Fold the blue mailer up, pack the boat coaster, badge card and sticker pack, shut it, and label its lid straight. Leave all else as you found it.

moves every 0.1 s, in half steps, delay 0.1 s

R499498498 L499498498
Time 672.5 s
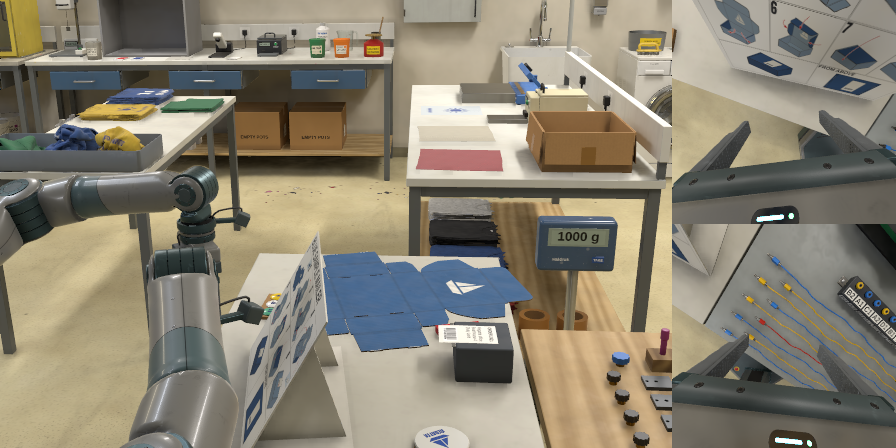C519 R454662466500600500541500409128e462609382 L435673596500600500541500409128e351618610

R497488497 L490482482
R491474495 L477458455
R489458494 L467434431
R485450491 L459422417
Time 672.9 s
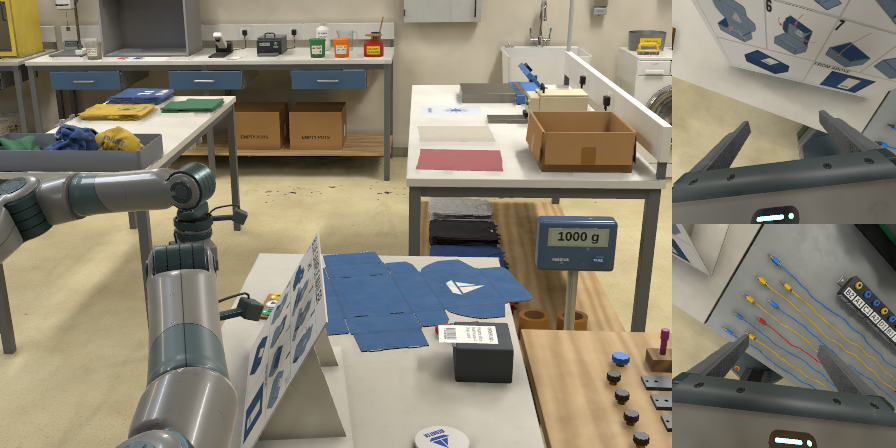C519 R453660465500600500541500409128e461609382 L433670592500600500541500409128e351617610

R485448491 L458420414
R486450493 L458420414e495452483
R486448493 L458420414
R486448493 L458418414
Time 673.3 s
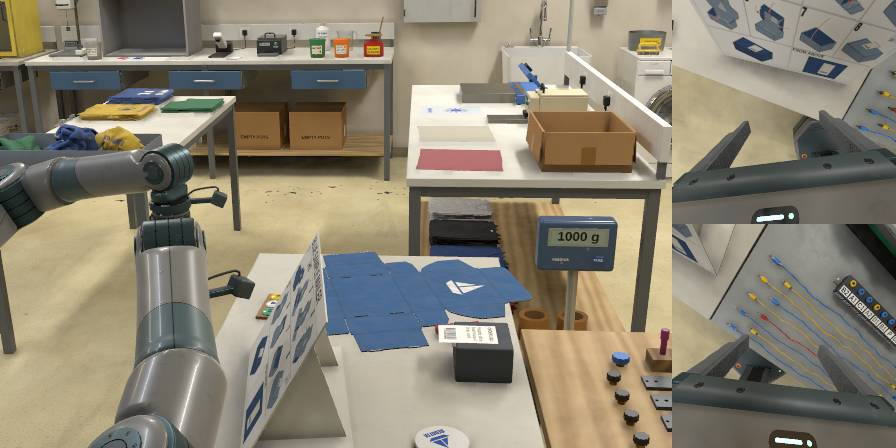C519 R451652464500600500541500409128e460605382 L427658579500600500541500409128e349611608

R485448491e486472502 L458418414
R485448491e481464497 L458418414
R489458494e481466497 L464434430
L477460455
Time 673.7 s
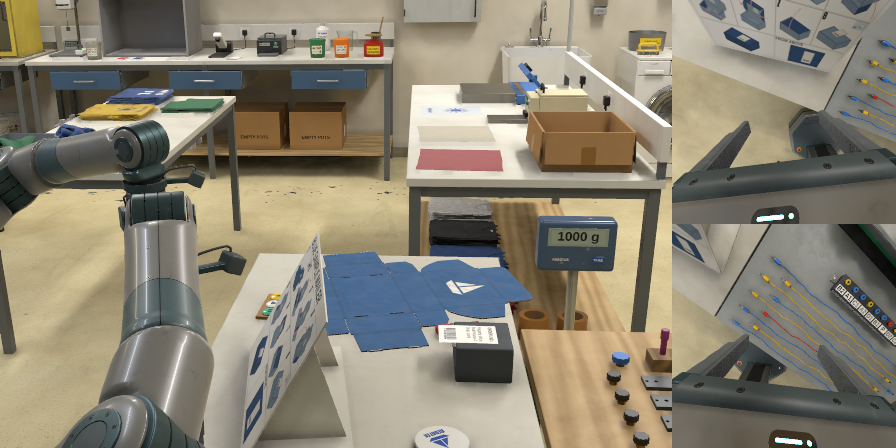C519 R449643463500600500541500409128e457600382 L420644565500600500541500409128e348602604

hold
R497496499
hold
hold
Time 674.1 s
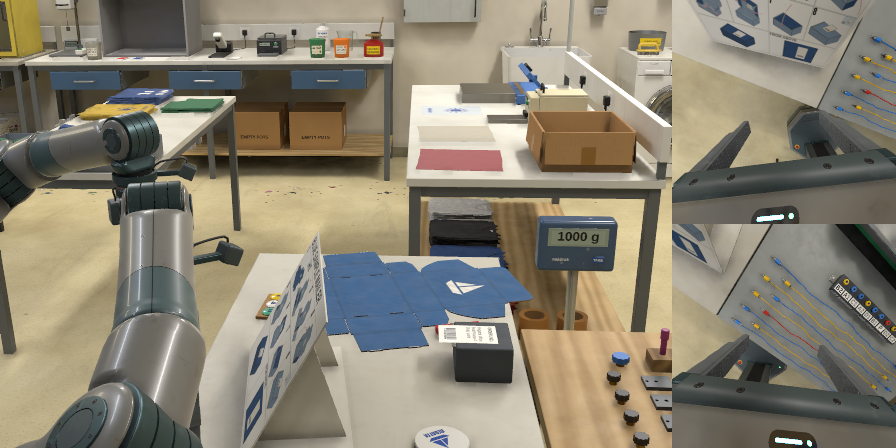C519 R449641463500600500541500409128e456597382 L418641562500600500541500409128e348599603

L497496497
hold
L497496497
R497498497 L497494497
hold
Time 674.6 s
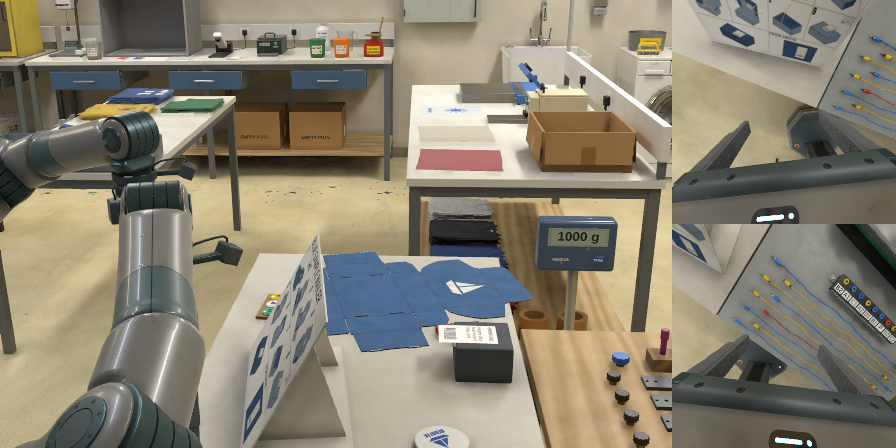C519 R449641463500600500541500409128e456597382 L418641561500600500541500409128e348599603

L497496497
hold
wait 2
R499490498e501494502 L497492499e502492499
R497476499e501480502 L497476499e502478499
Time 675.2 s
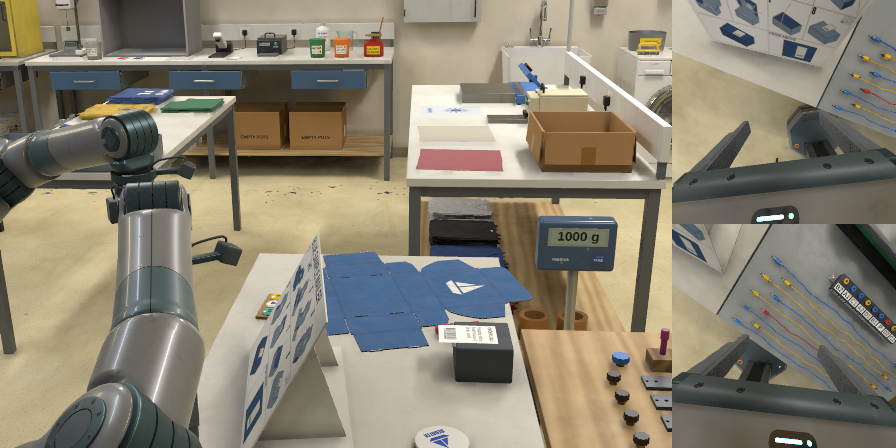C519 R448641463500600500541500409128e455597382 L418641561500600500541500409128e348599602

R497460499e501464502 L497460499e502462499
R497452499e503454501 L497450499e504454500
R497456499e503458501 L497456499e504456500
R499470498 L499470498
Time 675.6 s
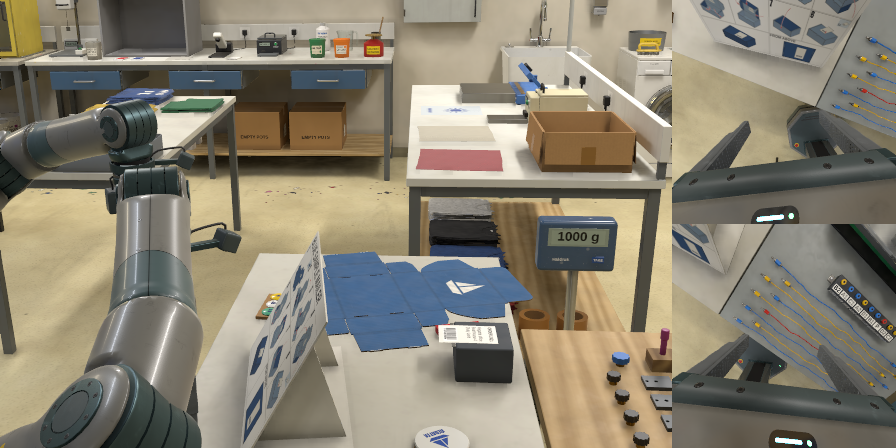C519 R448636463500600500541500409128e455592382 L418636561500600500541500409128e348594602

L499486498
hold
hold
hold
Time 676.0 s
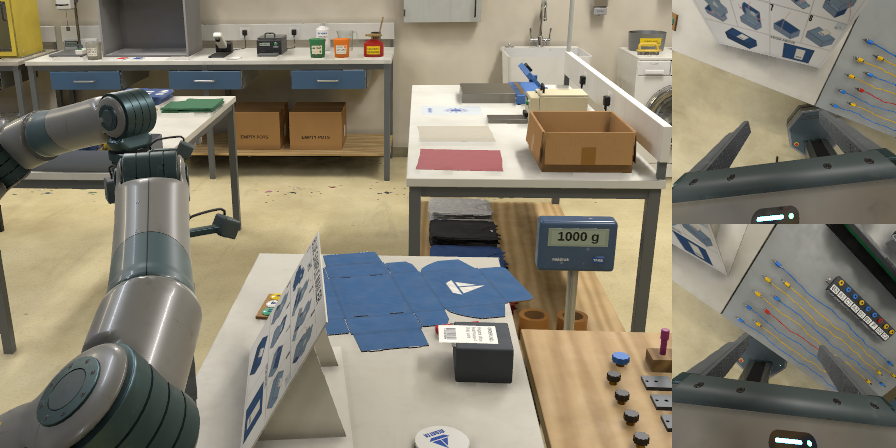C519 R448633463500600500541500409128e455589382 L418632561500600500541500409128e348590602

hold
B502505499
B507515496
B513526493
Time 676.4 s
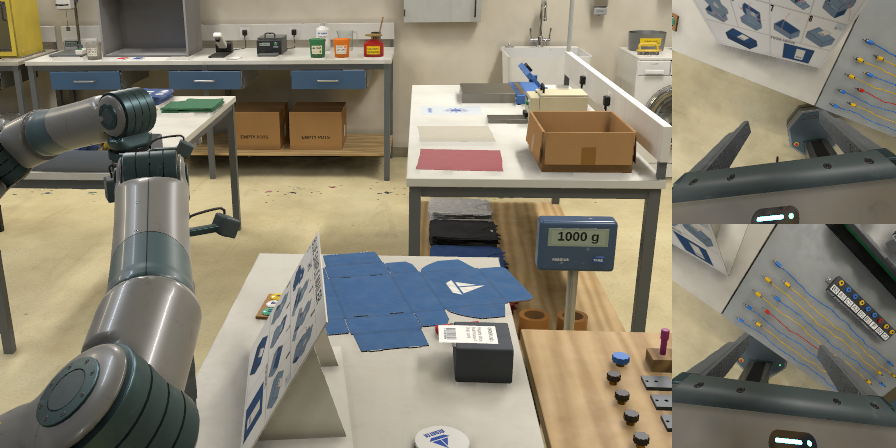C519 R448632463500600500540500409128e455589382 L418632562500600500541500409128e348590603

B519536491
B523545490
B526551488
B528555486
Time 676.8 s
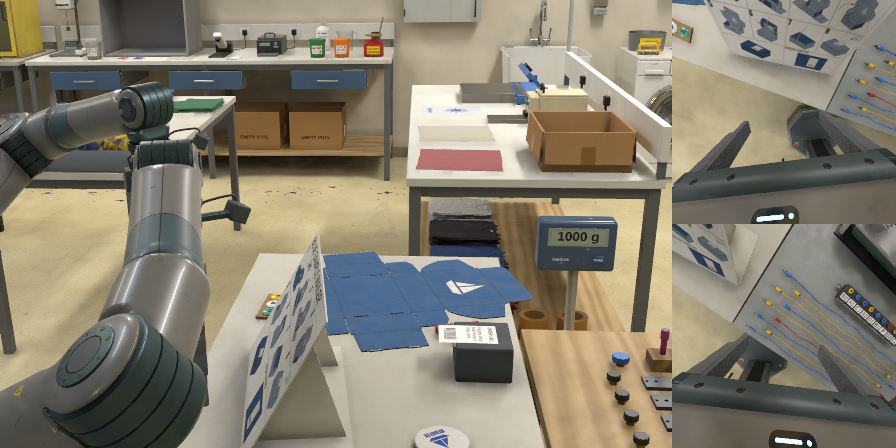C519 R450633479500600500538500407128e455589396 L422632579500600500538500408128e353590619

B529557485
B529557486
B527554487
B525549488
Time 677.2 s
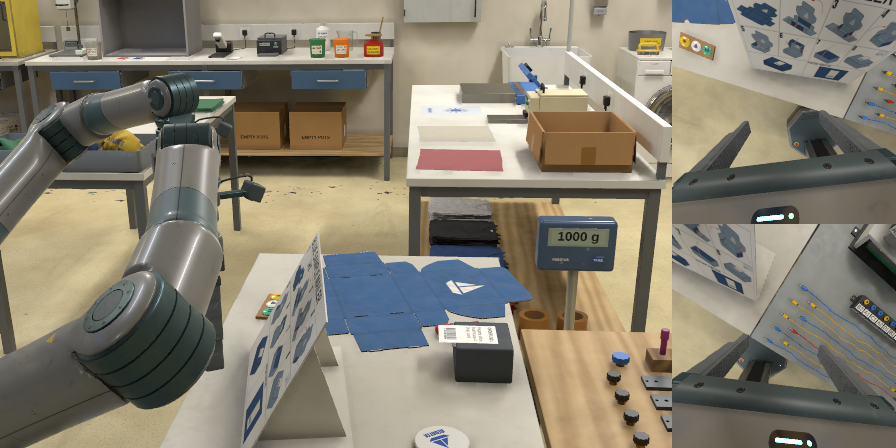C519 R453632502500600500534500406128e453589417 L429632602500600500534500406128e362590645

B522542489
B517534492
B511524494
B506513497
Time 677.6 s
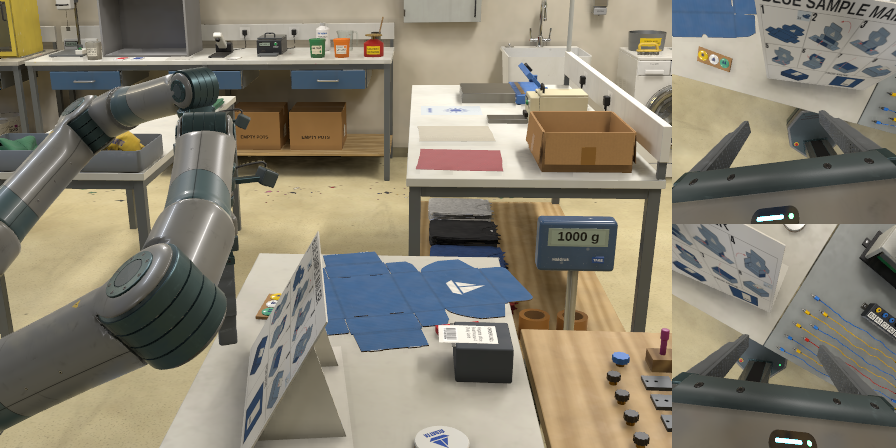C519 R455633517500600500531500405128e453589434 L435632619500600500531500405128e369590665

B503505499
B503504499
B506509497
B510516496
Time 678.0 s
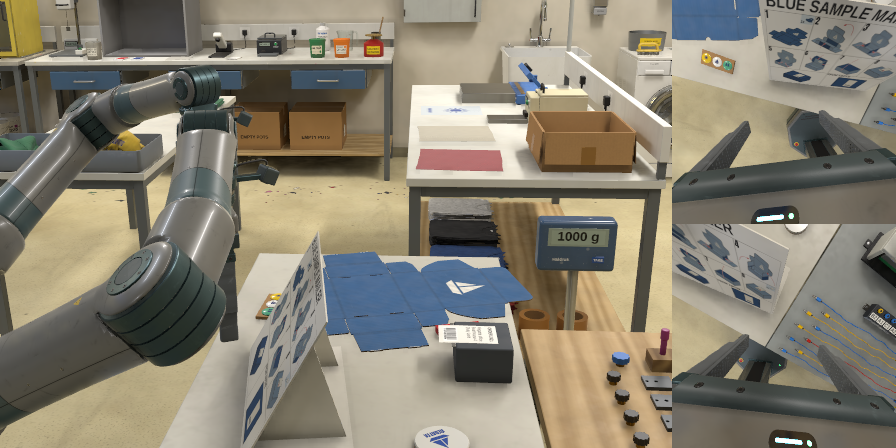C519 R455632518500600500530500405128e454589437 L436632620500600500531500405128e371590669

B513523495
B517528494
B520532493
B522536492
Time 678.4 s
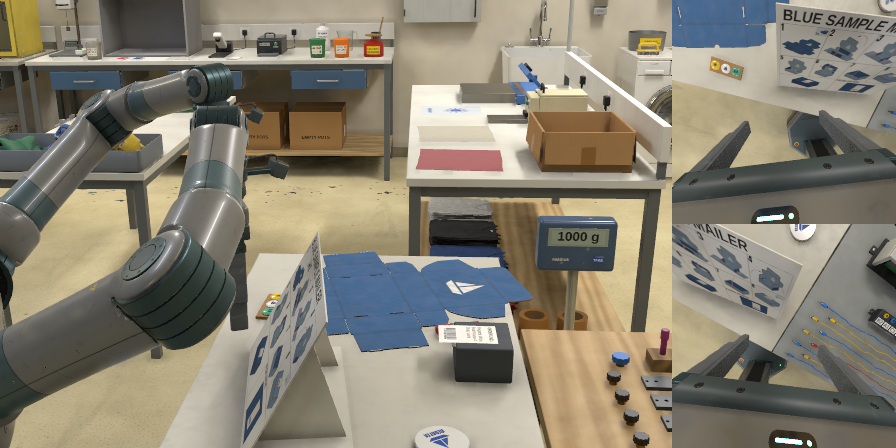C519 R458632529500600500529500404128e455589446 L440632631500600500529500404128e375590678

B524541491
B527545490
B530548489
B532552488
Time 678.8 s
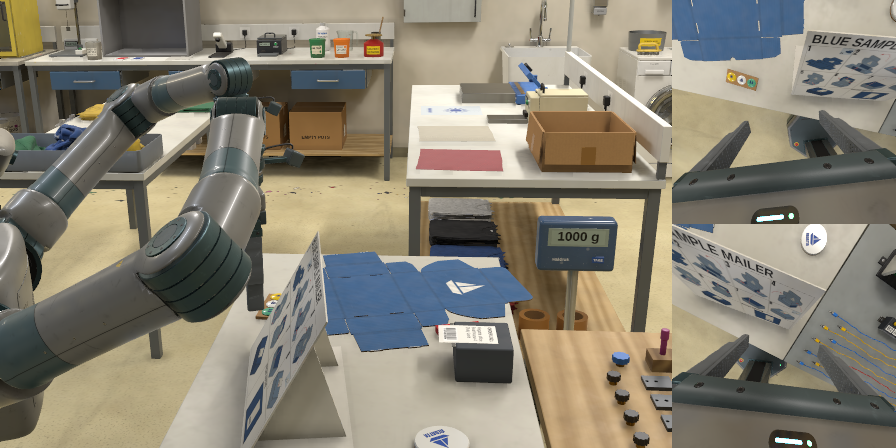C519 R463632546500600500526500403128e458589463 L448632648500600500526500404128e384590697

B534555487
B535557487
B536559487
B537561486
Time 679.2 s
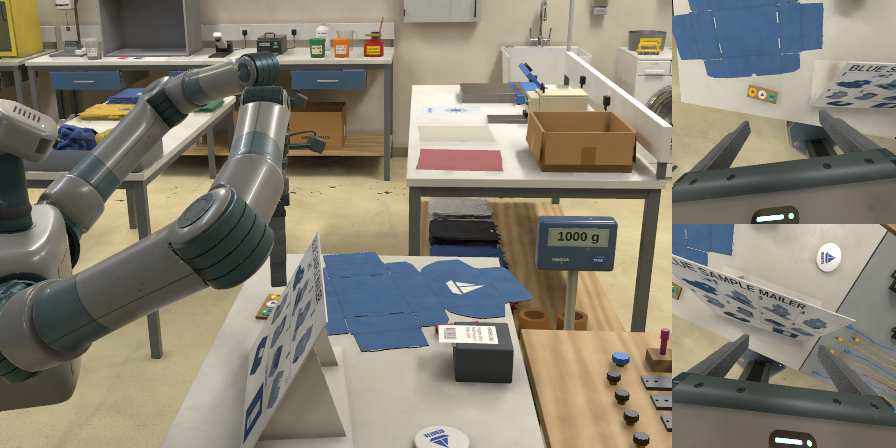C519 R472632569500600500522500403128e462589485 L460632671500600500523500403128e398590722

B538562486
B539562486
B539562486
B538562486
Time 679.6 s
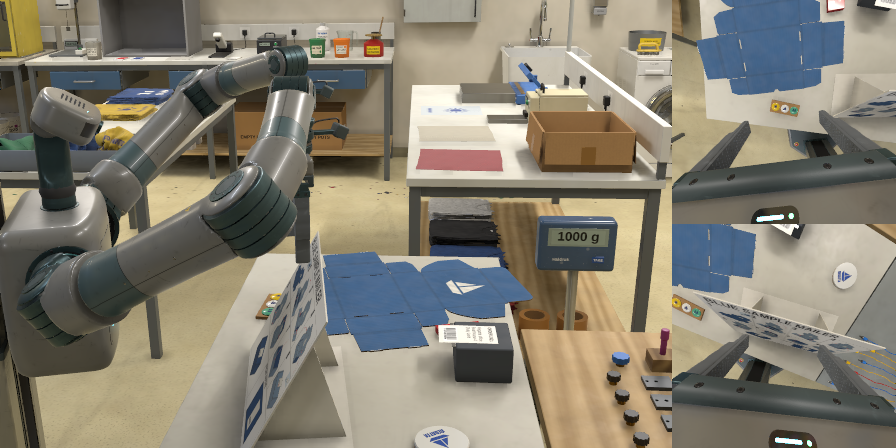C519 R481632594500600500518500402128e468589510 L474632696500600500518500402128e414590749

B537561486
B537559487
B535557487
B534555487
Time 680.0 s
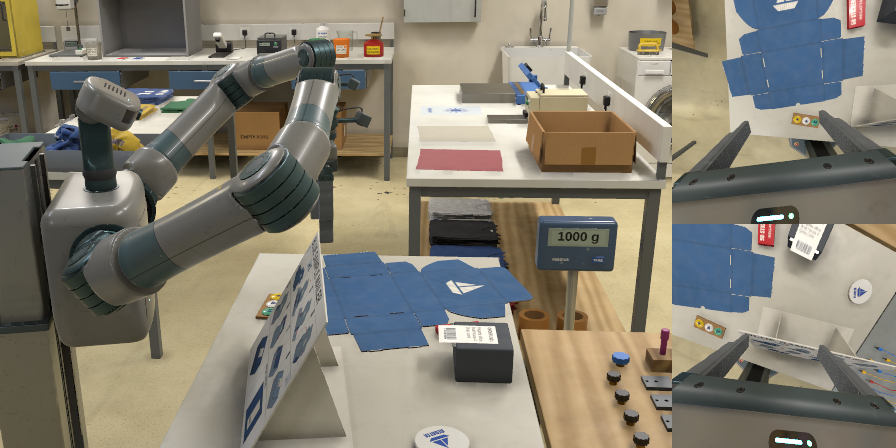C519 R492632617500600500514500401128e475589534 L489632721500600500514500401128e431590776

B532552488
B530549489
B527545490
B525541491
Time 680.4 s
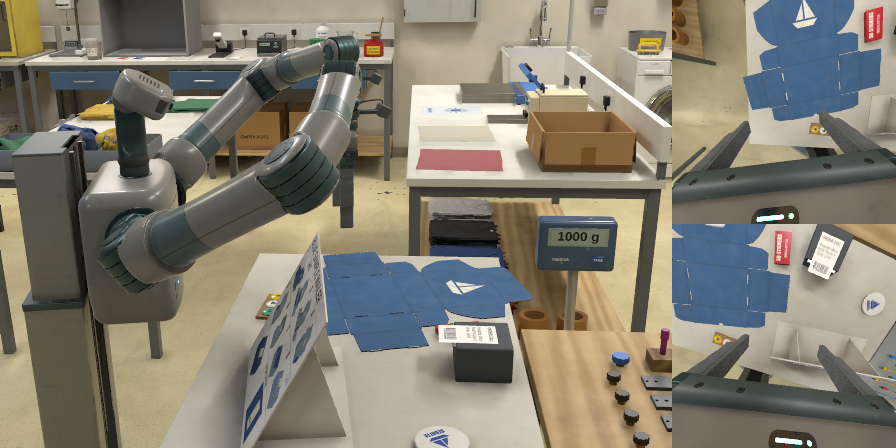C519 R501632637500600500510500401128e482589555 L503632740500600500511500401128e447590798

B523537492
B520532492
B516527494
B513522495
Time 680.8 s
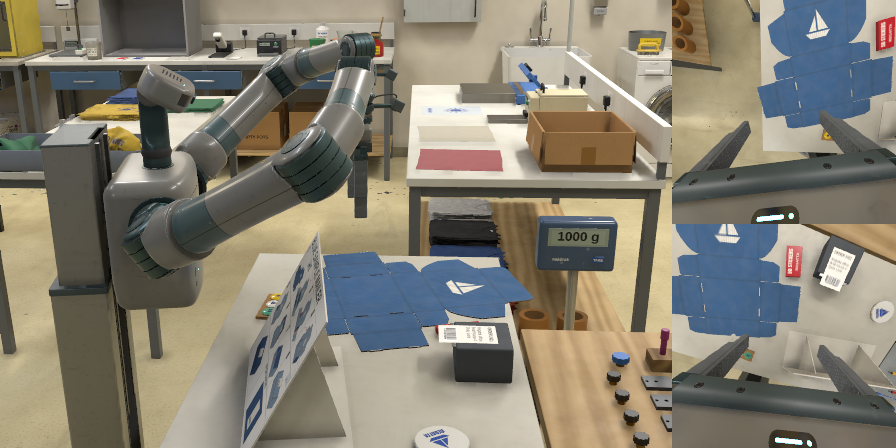C519 R509632650500600500508500400128e488589570 L512632753500600500508500400128e459590814

B510517496
B507511497
B503505499
hold
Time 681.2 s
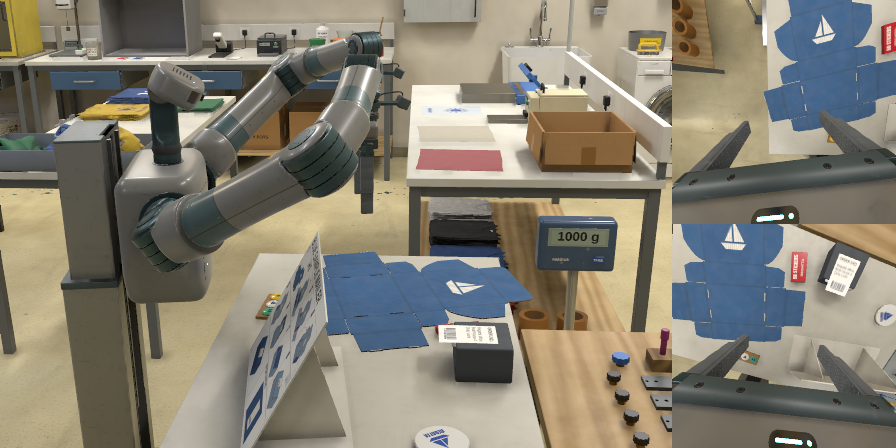C519 R512632656500600500507500400128e490589577 L516632759500600500507500400128e464590821

hold
hold
hold
R499504507500504500460 L504504500500502500482
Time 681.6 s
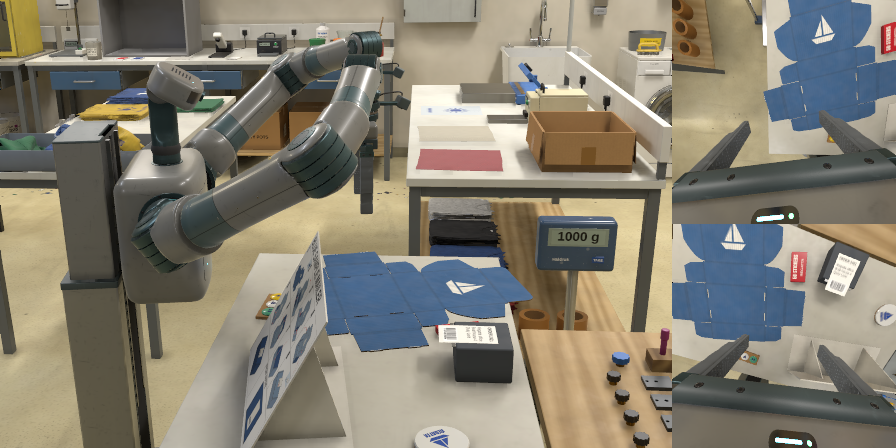C519 R511632655500600500507500400128e490589577 L516632758500600500507500400128e464590821

R496526532501520502460 L526526494500516500500
R495550561504540505460 L550552486498532501500
R494572585505554507469 L570572482498544501500
R495582597508562508500e537508558 L582584483496550502500
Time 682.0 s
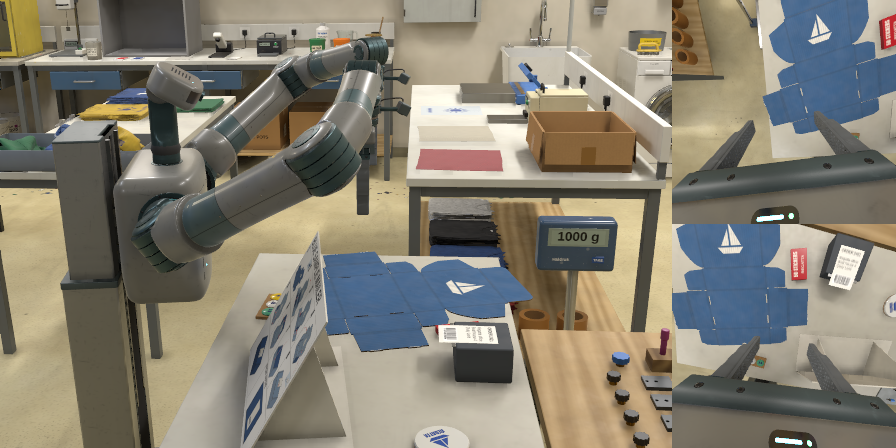C519 R511637661499600501494501400088e492589579 L521637757499600500497500400110e467592820

R494584600508564508500e534504562 L584586482498552501500
R491582599508564508500 L583586481498552501500
R491582599508564508500 L582584479498552501500
R492584601508564508500 L584584478498552501500e560552458
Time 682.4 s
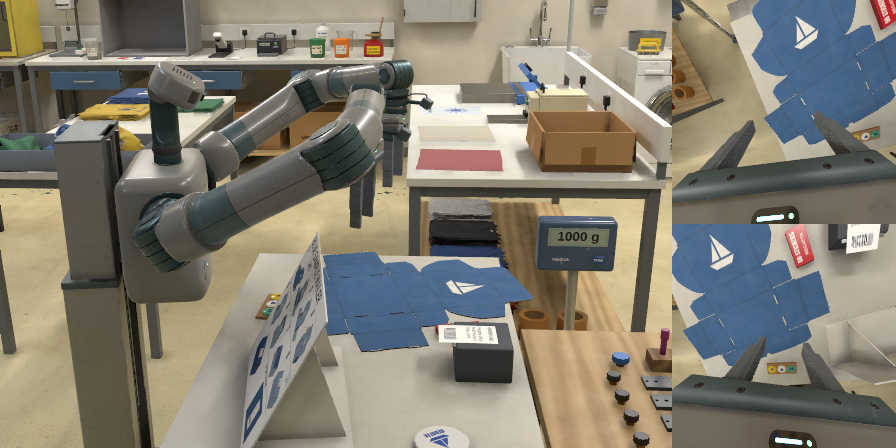C519 R511651677495600505460503409068e498589589 L535651755497600499469498405110e477601816

R494584600508564508500 L585586480498552501500e559550454
R492584601508564508500 L585586480498552501500e555550451
R492582601507564506500 L583586481498552501500
R492582601507564506500 L585584480497552499500
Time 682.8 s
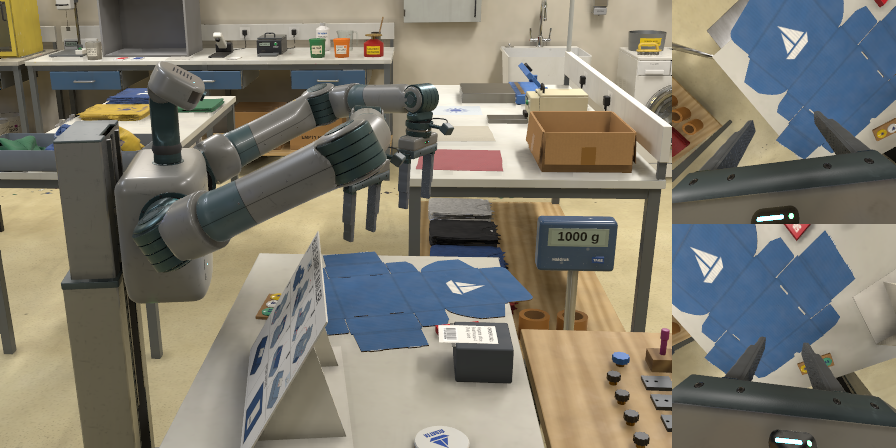C519 R510665694494599510430503429068e504591601 L549665751495600498442496418110e487609809

R494584600509566505500e526518582 L585584480497552499500
R494584600509564507500e524520583 L585586480497552499500
R494588596509562507500e521522587 L580588480498550501500
R494592589507558506500 L575592482498548501500
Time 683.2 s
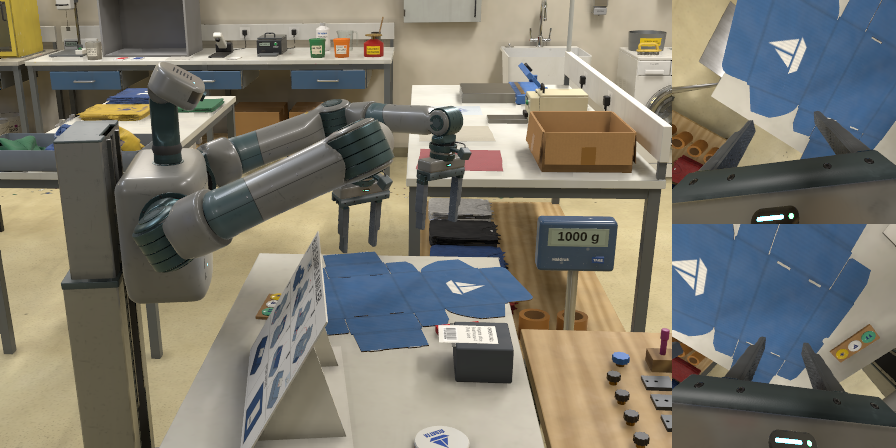C519 R509679710495599516409502459068e508594615 L563679748494600498421494439110e496618799

R494602570506546504500 L559600486499538498500
R496608547505532502500 L541606489499526498500
R497596525 L524594494501514497500e519554473
R496576510503508501500 L509574496e513542484
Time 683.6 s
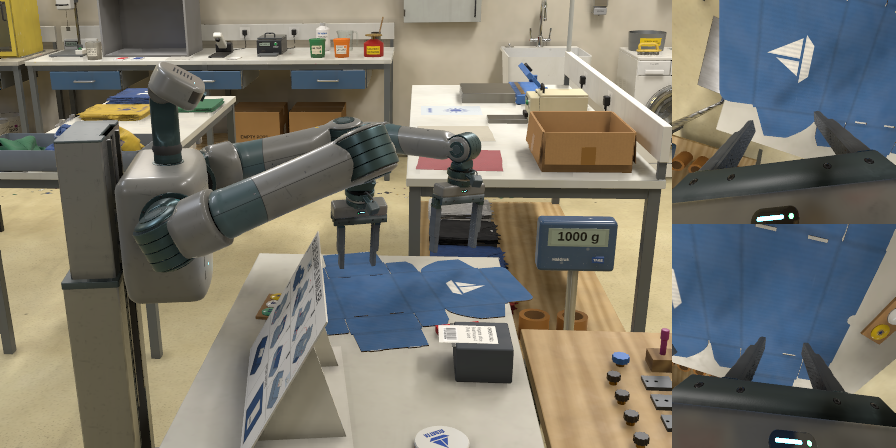C519 R509696721496598520402500482068e511598628 L572696746492600498411492456110e502628789

R499544503 L503544497e505524491
R497522499
hold
hold
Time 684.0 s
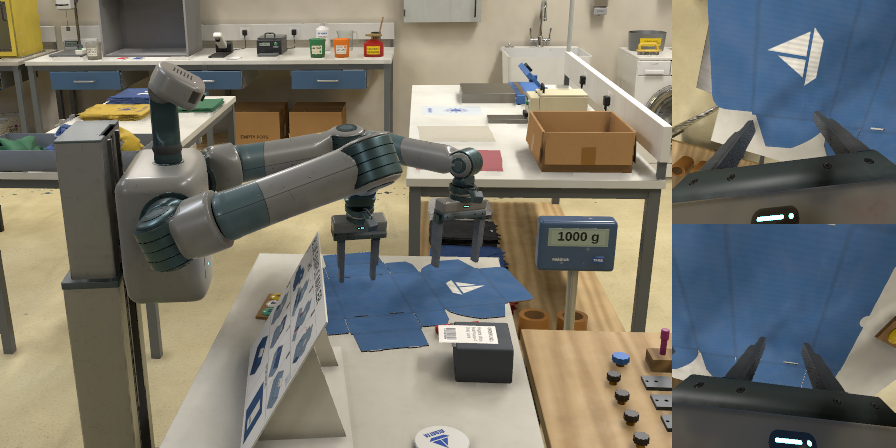C519 R509703722496598520401500484068e513604630 L573704746493600499410493458110e503633788

L497498499
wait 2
R498514501 L497510499
R499528503 L496522500
R499534503 L496524500
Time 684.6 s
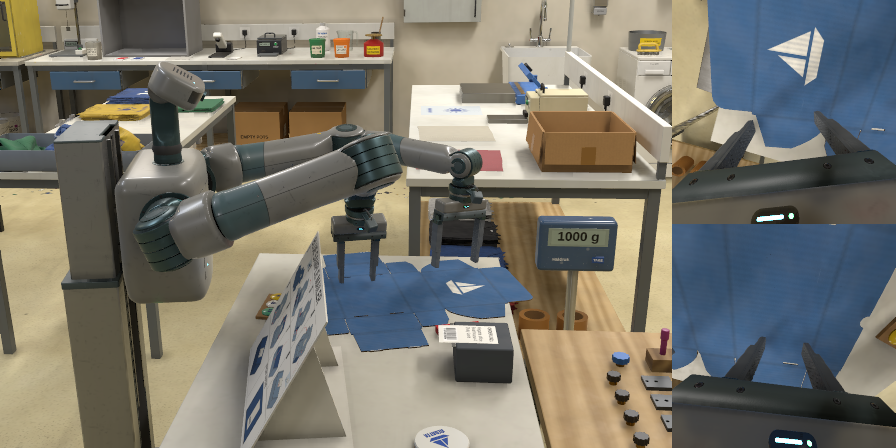C519 R509704722497598520401500484068e513604630 L573704746493600499410493457110e503633788

R500528500 L494514500
L488504496
L482500494
hold
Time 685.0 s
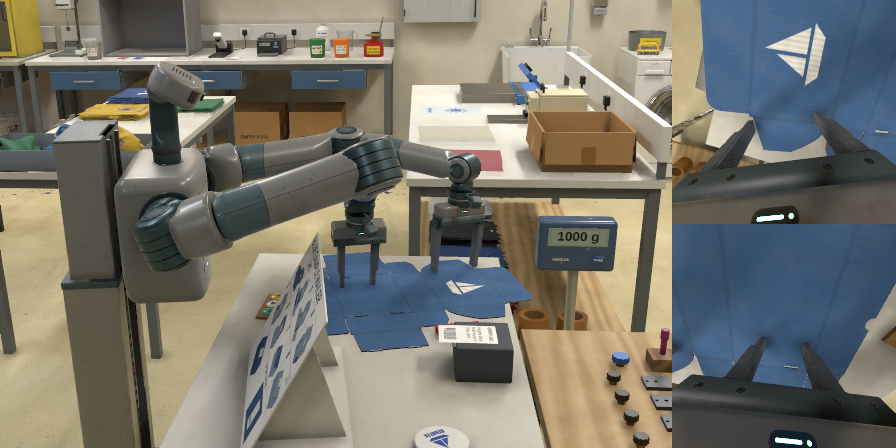C519 R509707722497598521401500484067e514606631 L572707746493600499410494457110e503635789

L487496495
L489488494
L489476494
R499518498 L487458495
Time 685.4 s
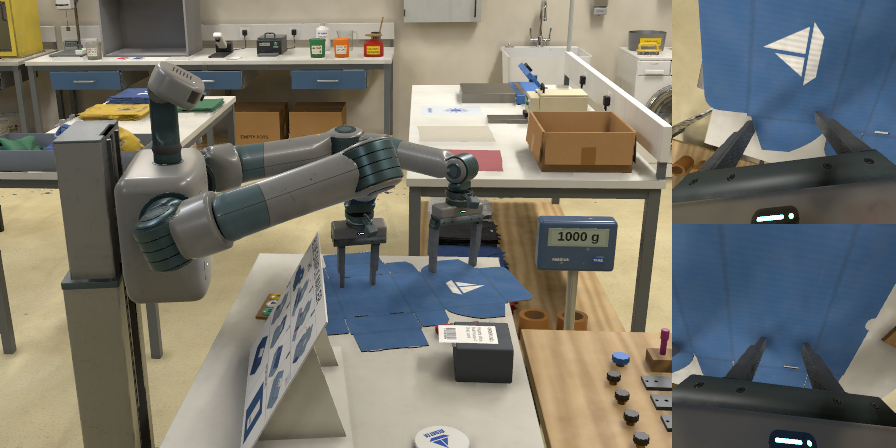C519 R509707722497598521401500484067e514606631 L572707746495600499410495457113e502634790

L485438495
L484424498e494458502
L479416496e490450506
L469416493
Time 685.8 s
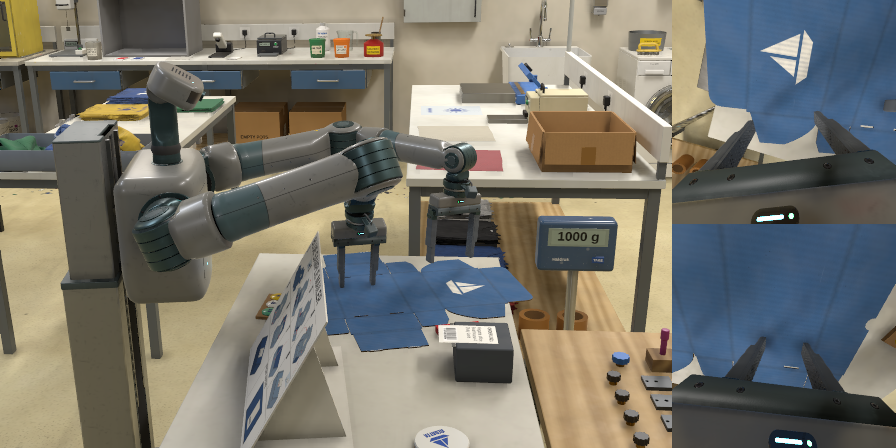C519 R509707722497598521401500484067e514606631 L570699745494600499410494457110e502630791

L465422493
L470444495
L484472498
L515516505
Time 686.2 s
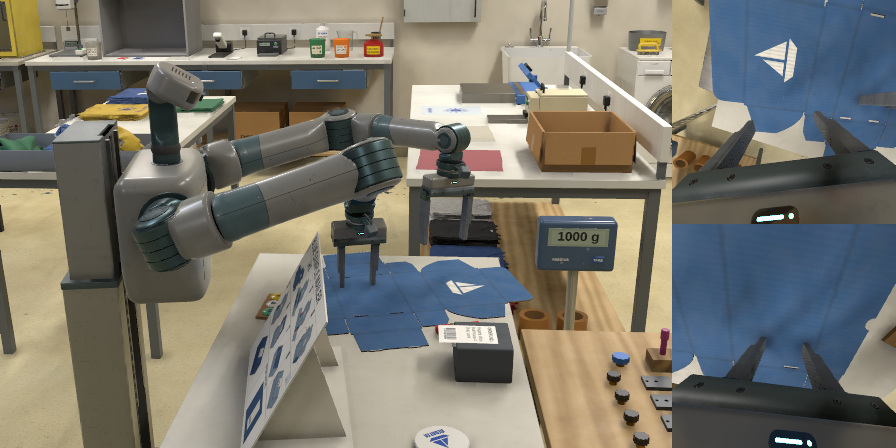C519 R509707722497598521401500484067e514606631 L565686744494600499410494457110e499623794

L543558510499500503500
L557594511499500507500
L552610511498500512500
L533592506497500514500
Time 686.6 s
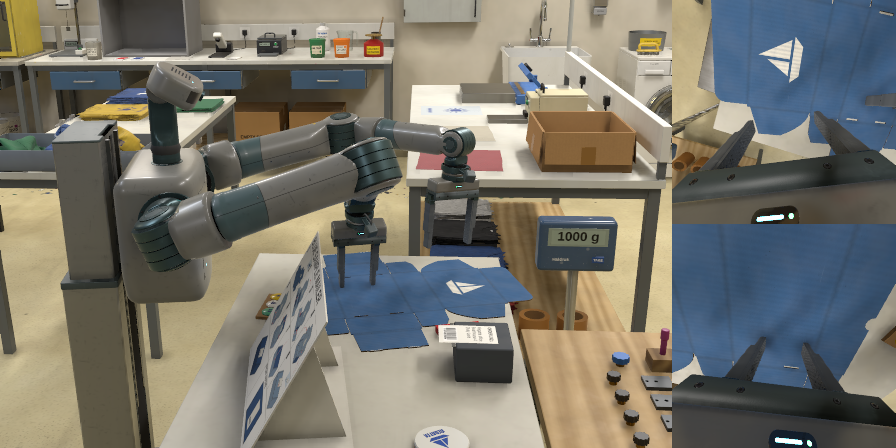C519 R509707722497598521401500484067e514606631 L569692745492600498410492457110e502627790

L514562503498500516500
L496530500498500512500
L486506497499502509500
L481470497499502509500e503484486
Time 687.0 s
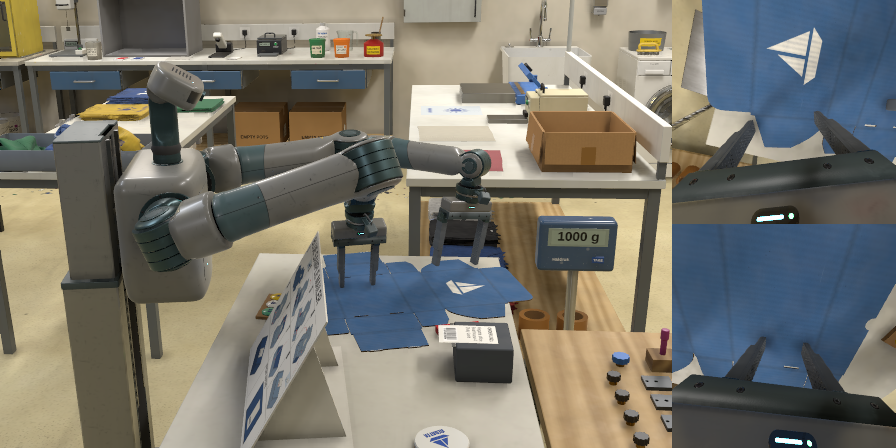C519 R509707722497598521401500484067e514606631 L573705746483599497411484458110e506636781

L478436498498506510500e505466485
L470410502495514513500e501454487
L461402505490524513500
L452414505478526509500
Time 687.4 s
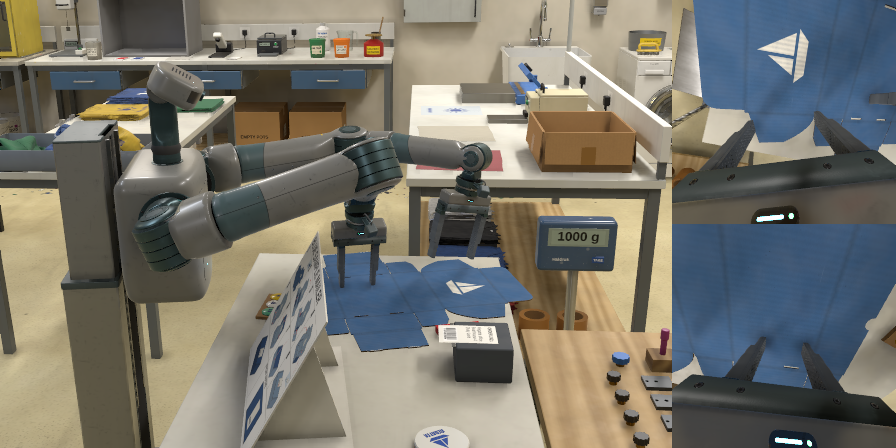C519 R509707722497598521401500484067e514606631 L570697746478597496411478461110e506631781

L447434503467522503500
L442448500459518500500
L444456500458514498500
L458468498469510498500
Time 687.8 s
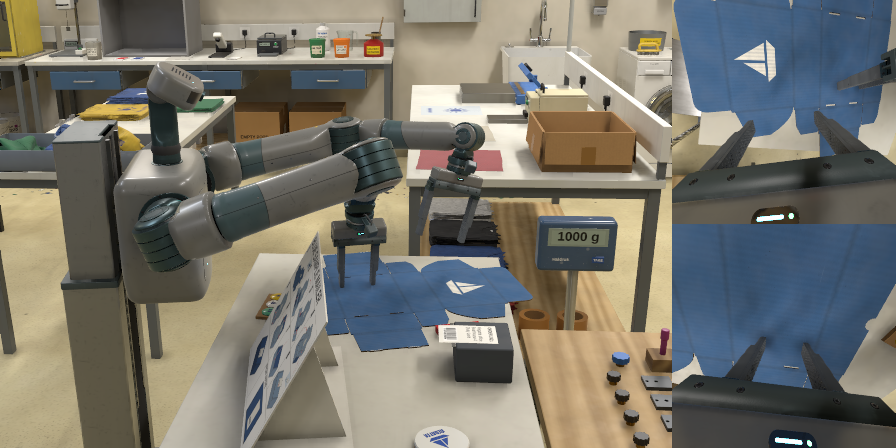C519 R509707722497598521401500484067e514606631 L562685746474595485407471477110e502628791

hold
hold
hold
L499500498498500501500
